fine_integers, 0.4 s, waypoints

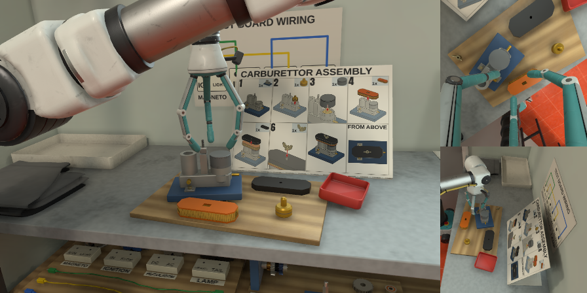R 374 -367 150, -1 0 -100, -95 -31 1, 63, tips 0 -38 200, 33 19 200, -33 19 200. Base. Camera -323 -539 370, 93 21 -31, 20 -98 -6
37391,-36718,14977,25322,-18425,-99,6336,0,-3813,19996,3296,1904,19978,-3288,1913,19970,0,0,0

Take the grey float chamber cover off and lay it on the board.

42745,-37040,13162,28195,-13769,18,6370,0,-3820,20007,3347,1947,19990,-3339,1958,19979,4,-45,2
